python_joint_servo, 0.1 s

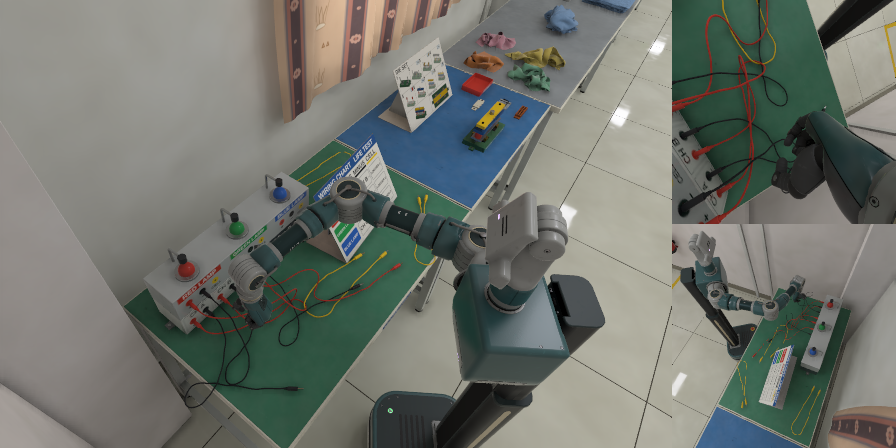R joints 89 29 -98 76 -88 79 52, 634 -109 168, 60 -2 -80, -79 10 -60, 10, tips 17 29 106, 17 65 108, 6 44 74, -10 40 66, -21 39 59. Torso joints 749. Base. Camera 403 467 1249, 0 -65 -76, -100 -5 5
arm.servo_j([1.547, 0.511, -1.715, 1.326, -1.533, 1.382, 0.902])
arm.gripper.move(0.010)
arm.move_thumb(0.017, 0.029, 0.106)
arm.move_index(0.017, 0.065, 0.108)
arm.move_middle(0.006, 0.044, 0.074)
arm.move_ring(-0.010, 0.040, 0.066)
arm.move_little(-0.021, 0.039, 0.059)
torso.move(0.749)
base.move(0.000, 0.000, 0.000)

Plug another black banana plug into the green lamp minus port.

arm.servo_j([1.515, 0.527, -1.696, 1.370, -1.511, 1.339, 1.071])
arm.move_ring(-0.010, 0.040, 0.065)
arm.move_little(-0.022, 0.040, 0.059)
